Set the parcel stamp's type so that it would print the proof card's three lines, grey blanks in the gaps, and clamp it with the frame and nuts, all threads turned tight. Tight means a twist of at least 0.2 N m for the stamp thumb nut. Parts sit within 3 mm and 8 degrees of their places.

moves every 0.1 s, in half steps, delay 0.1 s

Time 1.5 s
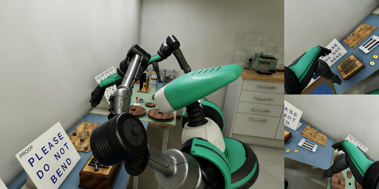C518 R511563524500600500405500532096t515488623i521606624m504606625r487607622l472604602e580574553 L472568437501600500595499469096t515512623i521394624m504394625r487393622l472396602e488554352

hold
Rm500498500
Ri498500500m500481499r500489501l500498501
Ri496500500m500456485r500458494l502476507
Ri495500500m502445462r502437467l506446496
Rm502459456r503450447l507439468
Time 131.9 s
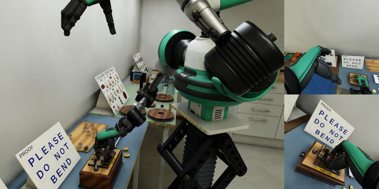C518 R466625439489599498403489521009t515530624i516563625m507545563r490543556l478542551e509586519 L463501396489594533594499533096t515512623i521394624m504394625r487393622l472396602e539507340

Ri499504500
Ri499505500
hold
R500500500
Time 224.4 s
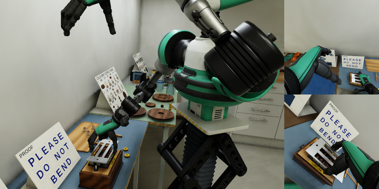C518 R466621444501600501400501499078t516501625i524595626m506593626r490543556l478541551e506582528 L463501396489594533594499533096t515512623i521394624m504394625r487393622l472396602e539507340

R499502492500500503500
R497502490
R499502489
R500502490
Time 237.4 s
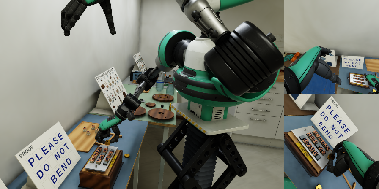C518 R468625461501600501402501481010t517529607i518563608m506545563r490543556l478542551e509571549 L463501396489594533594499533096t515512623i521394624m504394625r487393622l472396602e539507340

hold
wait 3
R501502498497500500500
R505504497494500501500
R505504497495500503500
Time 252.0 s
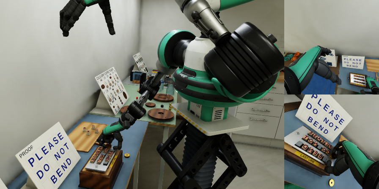C518 R471629458499600500402499517018t521525606i517571609m506543574r490540566l479539560e514581538 L463501395490594533594499534096t515512623i521394624m504394625r487393622l472396602e539507339

R507500521i500496498
R478498515
R445498508i500500501
R455500495i500501501
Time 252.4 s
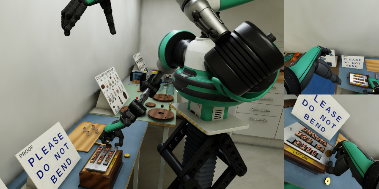C518 R471629463499600500402499518016t517525606i517568607m506543574r490540566l479539560e514579543 L464501396489594533594499533096t515512623i521394624m504394625r487393622l472396602e539507340

R489500481
R504500473
R502498468t506500501
R499498466t509499501
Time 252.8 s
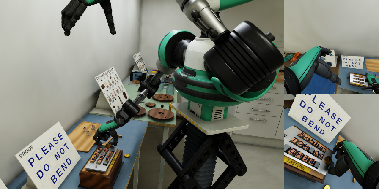C518 R466629462499600501402499518016t510526605i517568608m506543574r490540566l479539560e513580540 L463501397489594533594499533096t515512623i521394624m504394625r487393622l472396602e539507340

R500498464t511499501
R525500466t514499501e498510480
R552500467t518499501
R537500489t517500500
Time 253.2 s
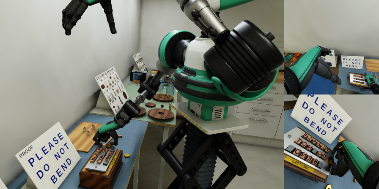C518 R469629458499600500401499517016t514525607i517569608m506543574r490540566l479539560e513582536 L464501397489594533594499533096t515512623i521394624m504394625r487393622l472396602e539507340

R510500516t503500500
R500502528t497500500i500497499
R505500529t495500500
R508500525t496500500i499497499
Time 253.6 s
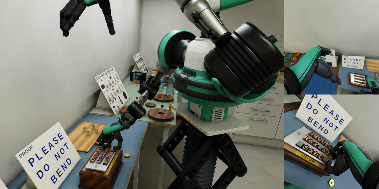C518 R471629458499600500402499517018t521525607i517571608m506543574r490540566l479539560e513581538 L463501395490594533594499534096t515512623i521394624m504394625r487393622l472396602e539507339

R507500521
R479500514i500497499
R445498508i500499500
R455498495i500501500
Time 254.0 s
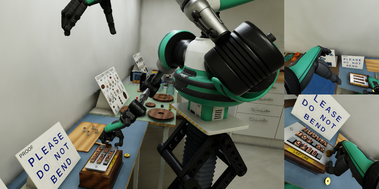C518 R471629463499600500402499518016t517525606i517568607m506543574r490540566l479539560e514579543 L464501396489594533594499533096t515512623i521394624m504394625r487393622l472396602e539507340

R489498481
R504498473
R502498471t505501499
R495498471t508501499
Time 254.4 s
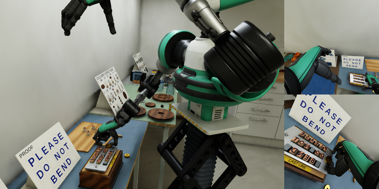C518 R466629462500600501402499518017t511525607i517569607m506543574r490540566l479539560e512580540 L463501397489594533594499533096t515512623i521394624m504394625r487393622l472396602e539507340

R492498471t510501499
R512498479
R544500489t504503498e510506497
R541500507t500501500
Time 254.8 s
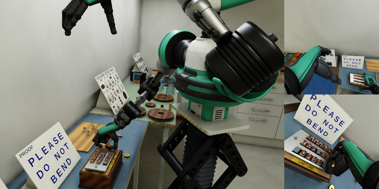C518 R467629456499600500402499517017t520524606i517569607m506543574r490540566l479539560e512582536 L464501396489594533594499534096t515512623i521394624m504394625r487393622l472396602e539507340

R513500523t499500500
R502502527t497500501
R503502522i500496499
R503500515i500496499
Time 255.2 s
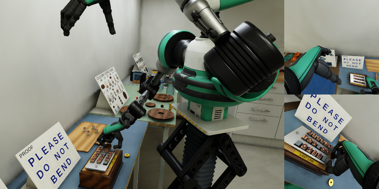C518 R471629459499600500402499518018t519525606i517572608m506543574r490540566l479539560e513581539 L463501396489594533594499533096t515512623i521394624m504394625r487393622l472396602e539507340

Ri500496499
Ri500496499
hold
hold
R503500505t499499500
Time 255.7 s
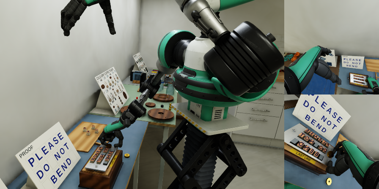C518 R472629461499600500402499518016t518525607i517569608m506543574r490540566l479539560e514580541 L463501396490594533594499533096t515512623i521394624m504394625r487393622l472396602e539507340

R504500514
R479498514
R445498508
R455498495i500501501
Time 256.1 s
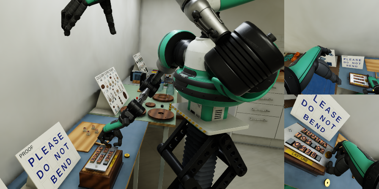C518 R469629463499600500402499518016t517524607i517567607m506543574r490540566l479539560e514579542 L464501396489594533594499533096t515512623i521394624m504394625r487393622l472396602e539507340

R491500480i500502501
R504498473
R501498470t507500500
R495498471t508501500
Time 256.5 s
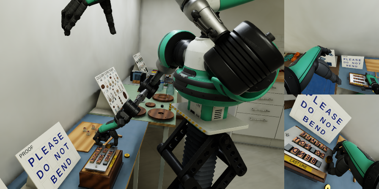C518 R466629461500600501402500517017t511524607i517569608m506543574r490540566l479539560e512580540 L463501397489594533594499533096t515512623i521394624m504394625r487393622l472396602e539507340

R492498471t510502499
R512500479t509503498
R544500489t504504498e510506497
R541500507t500501500
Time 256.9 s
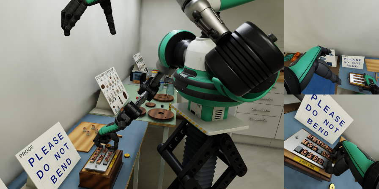C518 R469629456499600500402499518016t520525606i517569608m506543574r490540566l479539560e512582535 L463501396490594533594499534096t515512623i521394624m504394625r487393622l472396602e539507340

R513500523t498500500
R502502527t497499501i500498499
R504500524t497499500i499497498
R505500522i499496498
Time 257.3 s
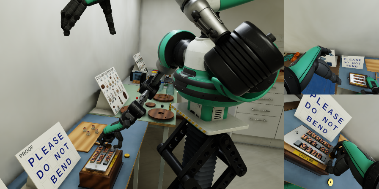C518 R472629460499600500402499518017t518525606i517572609m506543574r490540566l479539560e513581539 L463501396489594533594499533096t515512623i521394624m504394625r487393622l472396602e539507340

R505500519
R478500515i500497499
R445498508i500499500
R455498495i500501501
